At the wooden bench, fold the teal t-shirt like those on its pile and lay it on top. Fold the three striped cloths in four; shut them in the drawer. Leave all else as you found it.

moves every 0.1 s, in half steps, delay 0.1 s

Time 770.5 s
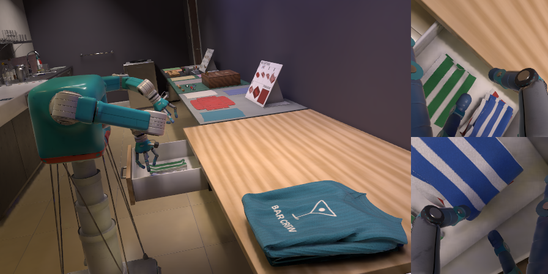C516 R417653662512599502402512482034t500477623i593500611m500524623r405500610e441587595 L445616725553585509583447515034t500523623i593500612m500477623r409500613e372566777

R506464494503500495500
R512448490502500492500
R519438485501500489500
R526434477501500485500
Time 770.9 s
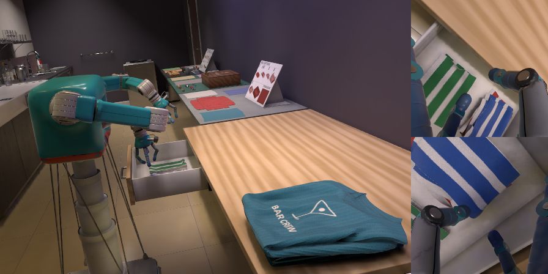C516 R419644660516599504403516482034t500477623i593500611m500524623r405500610e443583594 L445616725553585509583447515034t500523623i593500612m500477623r409500613e372566777

R532436469503500481500
R540446462503500477500
R545454458503500477500
R547460455503502477500
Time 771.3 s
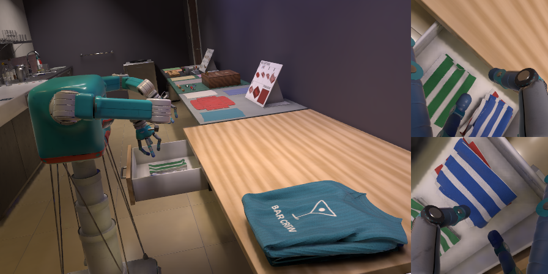C516 R426633654529596506406529483034t500477623i593500611m500524623r405500610e448574589 L445616725553585509583447515034t500523623i593500612m500477623r409500613e372566777

R548466451503500477500
R552474448503500477500
R553480447503500477500
R553486447505500473500
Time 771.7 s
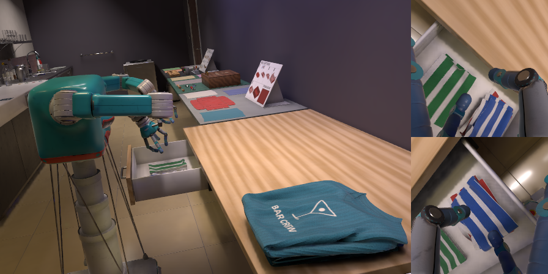C516 R439625643547588509413547484034t500477623i593500611m500524623r405500610e452567578 L445616725553585509583447515034t500523623i593500612m500477623r409500613e372566777

R551492446504500471500e506478449
R551494446504500471500
R554496445504500471500
R553498442505502469500
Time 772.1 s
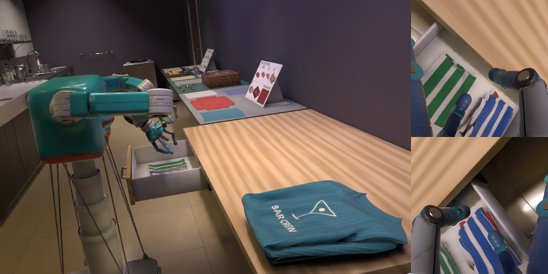C516 R452623631564576512426566486034t500477623i593500611m500524623r405500610e453563566 L445616725553585509583447515034t500523623i593500612m500477623r409500613e372566777

R552498444504502471500
R547498450505500473500e494496452
R541500456504500475500e496488464
R530500468503500481500e501464498
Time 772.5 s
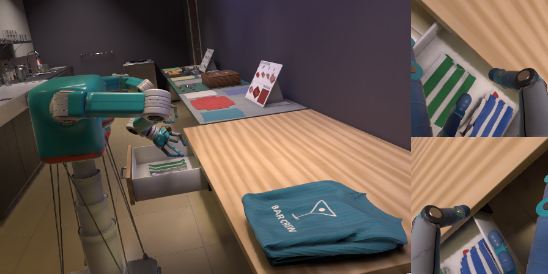C516 R462623621577562514439579489034t500477623i593500611m500524623r405500610e453562554 L445616725553585509583447515034t500523623i593500612m500477623r409500613e372566777

R521498477501500489500e504438527
R511496488e503450524
R503498495501502498500e502484510
Re501498507
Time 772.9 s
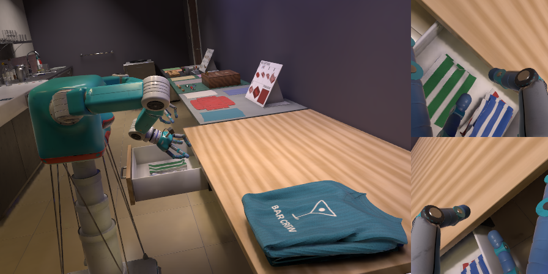C516 R468623616583553516447585491034t500477623i593500611m500524623r405500610e453552556 L445616726552585509583447515034t500523623i593500612m500477623r409500613e372566777

R498498499500500500500
hold
hold
B492500500
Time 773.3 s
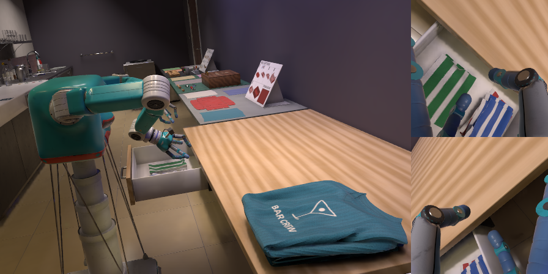C516 R468623616583553516448585491034t500477623i593500611m500524623r405500610e453552556 L445616725553585509583447515034t500523623i593500612m500477623r409500613e372566777

B478500500
B465500500
B454500500
B447500501
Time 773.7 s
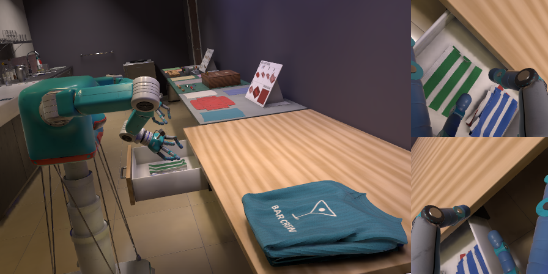C516 R457623613583553515448585491034t500477623i593500611m500524623r405500610e444552555 L434616723553585509583447515034t500523623i593500612m500477623r409500613e363566776

B444500501
B445500501
B450500501
B461500501
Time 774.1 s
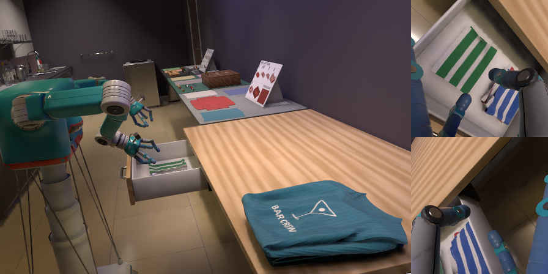C516 R436623610583553515448585491034t500477623i593500611m500524623r405500610e421552551 L413616720553585509583447515034t500523623i593500612m500477623r409500613e340566772

B474500501
hold
hold
hold
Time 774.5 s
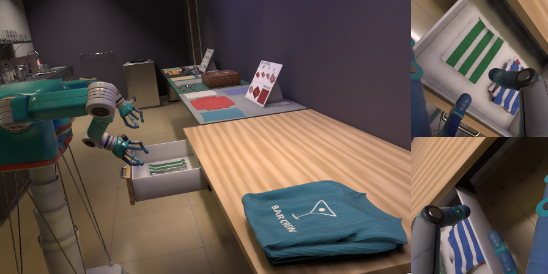C516 R424623608583553516448585491034t500477623i593500611m500524623r405500610e410552549 L401616718553584509583446515034t500523623i593500612m500477623r409500613e329566770

hold
hold
hold
L499500502r495500496 B500500500
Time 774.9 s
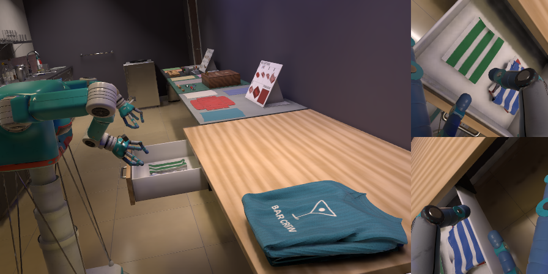C516 R424623608583553516448585491034t500477623i593500611m500524623r405500610e410552549 L401616718553585509583447515034t500523623i593500612m500477623r409500613e328566770

L491508504500504496500t500498499i503500497m500503499
L479520509501508489500t500494498i502500499m500509497r497500498
L469532515501512485500t500498499i503500497m500503499r497500498
L463540519501514480500t500492497i502500499m500511496r501500500
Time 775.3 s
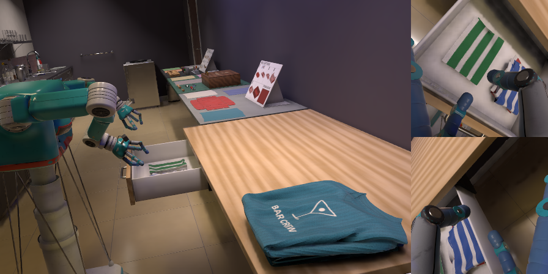C516 R424623608583553516448585491034t500477623i593500611m500524623r405500610e410552549 L399620720557582507581442512026t500520622i593500611m500481621r405500610e324566771

L455544517500518478500t500502501i503500497m500498501r499500499
L451544512500520478500t500494498i499500501m500509497r501500500
L449542507501518476500t500502502i501500499m500497503r497500497
L447540502501518476500t500499502m500499503
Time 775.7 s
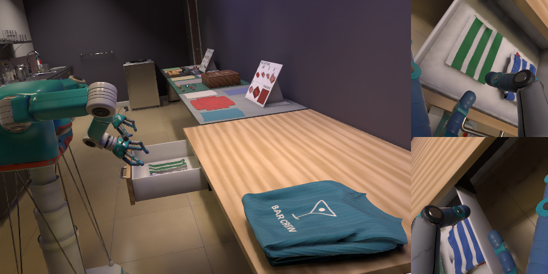C516 R424623608583553516448585491034t500477623i593500611m500524623r405500610e410552549 L391628723568573501573432502020t500518621i594500610m500485620r407500612e309564773

L443534497500516479500t500500502m500498503
L439528495499514481500t500497499i502500498m500504498r496500497
L438526492496514482500t500487494i499500500m500519490r498500499
L440528493496512482500t500498500i502500498m500501500r497500497
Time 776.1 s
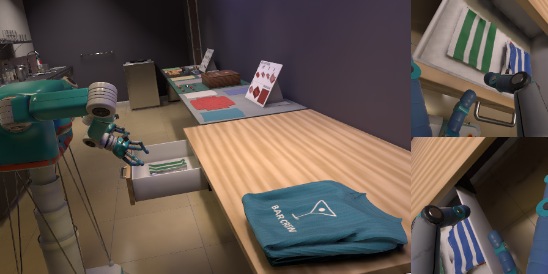C516 R425623608583553516448585491034t500477623i593500611m500524623r405500610e410552549 L377637722580560491559420493016t500515622i594500610m500486622r406500611e296565773

L450536492498506483500t500495498i501500499m500507497r499500499
L462546491499500484500t500504503i504500496m500493505r497500498
L476554485500490487500t500498499i503500497m500504499r498500498
L488558480500480491500t500490494i501500500m500514491r501500500
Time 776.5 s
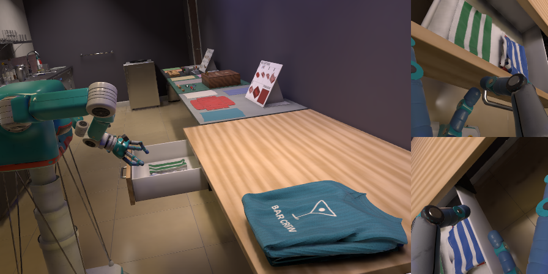C516 R425623608583553516448585491034t500477623i593500611m500524623r405500610e410552549 L367646720586550487549413493007t500511621i593500612m500491620r406500610e284572770

L500554479500474496500t500499500i503500497m500501500r499500499
L509548480501470498500t500497499i501500499m500505498r502500502
L525534486501472498500t500506504i503500497m500493505r497500498
L538522493500476500500m500492504
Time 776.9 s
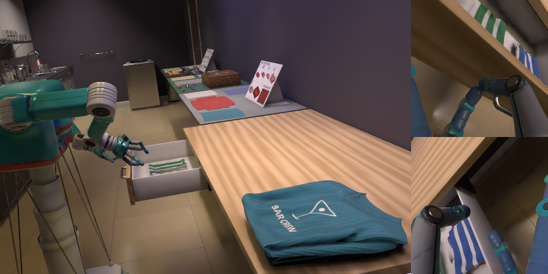C516 R424623608583553516447585491034t500477623i593500611m500524623r405500610e410552549 L368658715588547505547412503000t500508620i594500611m500496619r406500610e279594761

L536512496499482502500i502500498
L524506497499488502500m500495502
L512500499500494500500
hold
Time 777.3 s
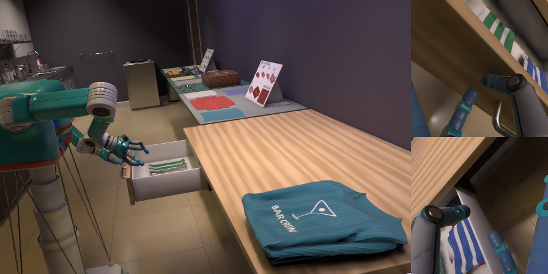C516 R425623608583553516448585491034t500477623i593500611m500524623r405500610e410552549 L374661715587547515546412509011t500513623i596500609m500488623r404500609e282606756

L500498500
hold
hold
hold
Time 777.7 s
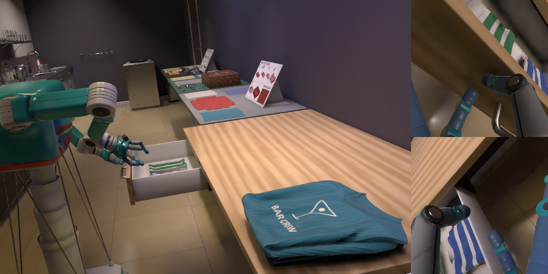C516 R425623608583553516448585491034t500477623i593500611m500524623r405500610e410552549 L375661715587547516546412509012t500513623i596500608m500488623r404500609e283606755

L504498500
L512498502
L519498503501500498500
L520498504
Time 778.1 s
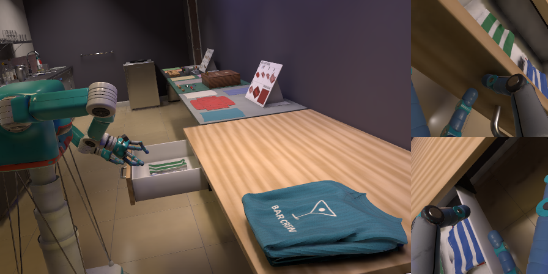C516 R424623608583553516448585491034t500477623i593500611m500524623r405500610e410552549 L376661715587547516546412509011t500512622i596500608m500488623r404500609e284607755

L527498505502500496500
L530498507t500503502
L530500507499500497500
L530500507499500497500
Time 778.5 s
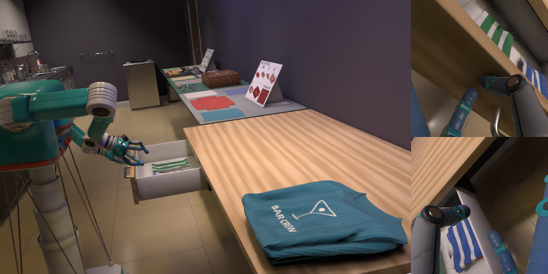C516 R424623608583553516448585491034t500477623i593500611m500524623r405500610e410552549 L381661716588545516545411508009t500511622i596500608m500488623r404500609e287608755

L528498506502500496500t500504502
L528498506502500496500t500504502
L530498507
L530498507499500497500t500504503
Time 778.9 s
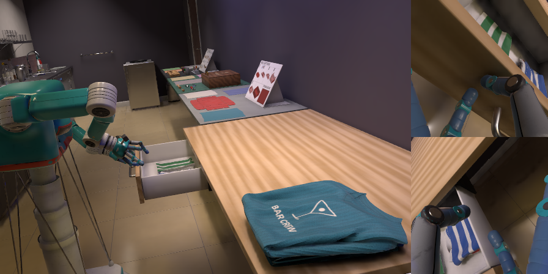C516 R424623608583553516448585491034t500477623i593500611m500524623r405500610e410552549 L387661717589543516543410508010t500511622i596500608m500488623r404500609e290610755

L530498507502500496500t500505502
L528498506t500505502
L530498507501500498500
L530498507500500496500
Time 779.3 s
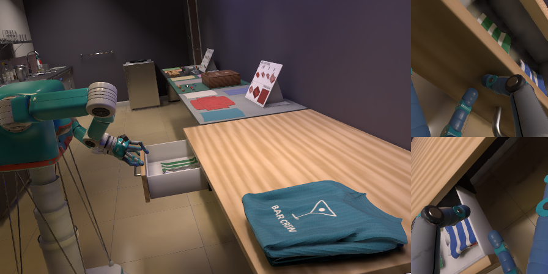C516 R424623608583553516448585491034t500477623i593500611m500524623r405500610e410552549 L392661718589542516541409507011t500512623i596500608m500488623r404500609e294611754

L530498507
L528498506t500504502
L528498506501498498500
L528498506500498496500
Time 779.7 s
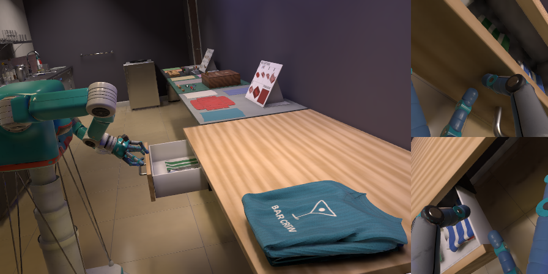C516 R424623608583553516448585491034t500477623i593500611m500524623r405500610e410552549 L399662720590540516539408507012t500513623i596500608m500488623r404500609e298613753

L528498506500500496500t500504502
L524498506
L520498504501500498500
L514496503
